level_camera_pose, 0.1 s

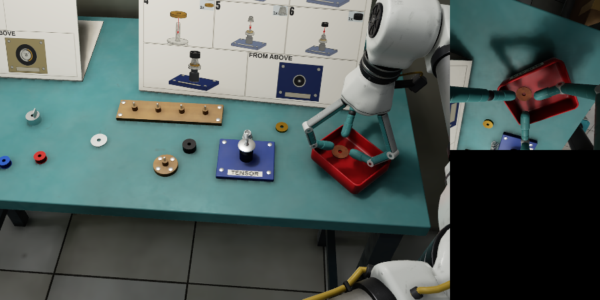R 193 737 573, -13 99 2, -29 -2 -96, 34, tips 0 -24 167, 20 12 167, -20 12 167. Base. Camera 1622, -1 78 62, 100 1 0
R548684393487599502471498404034t500500500i500500500m500500500 B500500500

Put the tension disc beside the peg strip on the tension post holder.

R548677393499600500472500404034t500501500
